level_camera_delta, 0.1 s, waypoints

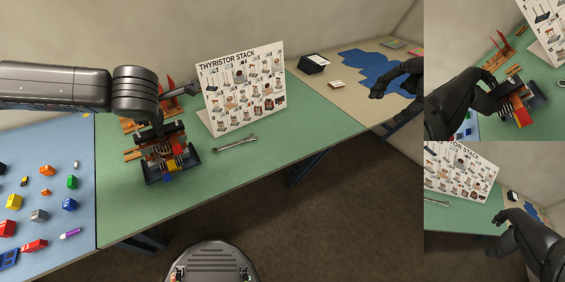R 404 248 302, 0 100 0, 0 0 100, 62, tips 15 8 124, 23 85 125, 6 85 126, -10 41 66, -21 39 59. L -155 361 327, -1 100 0, 42 0 -91, 41, tips 15 -19 124, 24 -75 125, 6 -74 125, -10 -42 59, -22 -41 54. Base. Head 0 48. Camera 564, 0 79 62, 100 0 0

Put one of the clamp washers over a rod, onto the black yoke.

R500500500500500500501t500500500i501500500m501500500r500500499l500500499 L500490500500500499501t500501500i500499500m500499500r500501505l501501504 B500500500 E501500
